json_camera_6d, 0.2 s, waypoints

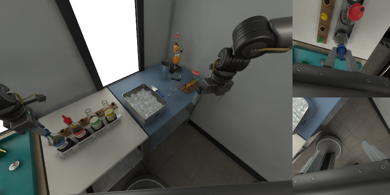R 289 14 512, 0 68 73, 99 -11 10, 110. L -461 143 469, 0 68 74, 70 53 -48, 26. Base. Camera 667, 0 -68 -74
{"right": {"position": [0.289, 0.014, 0.512], "rotation": [-0.147, -0.727, 0.671, 0.989, -0.106, 0.101], "gripper": 0.110}, "left": {"position": [-0.461, 0.143, 0.469], "rotation": [0.715, -0.513, 0.474, 0.699, 0.526, -0.484], "gripper": 0.026}, "base": [0.000, 0.000, 0.000]}

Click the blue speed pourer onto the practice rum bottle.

{"right": {"position": [0.290, 0.014, 0.511], "rotation": [-0.147, -0.728, 0.670, 0.989, -0.106, 0.102], "gripper": 0.110}, "left": {"position": [-0.460, 0.143, 0.468], "rotation": [0.716, -0.513, 0.474, 0.698, 0.526, -0.485], "gripper": 0.040}, "base": [0.000, 0.000, 0.000]}
